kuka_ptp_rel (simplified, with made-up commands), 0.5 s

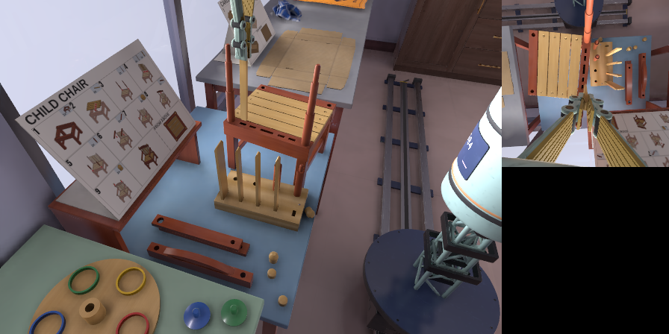R joints -1 35 106 1 39 11, 768 14 464, 0 1 -100, 19 98 1, 7. Torso joints 226. Base. Camera 479 778 819, 24 -68 -70, -94 -33 0

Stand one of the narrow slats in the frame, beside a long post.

PTP_REL {A1 0.70, A2 1.43, A3 -1.31, A4 0.04, A5 0.61, A6 -2.89}
GRIP(0.0)
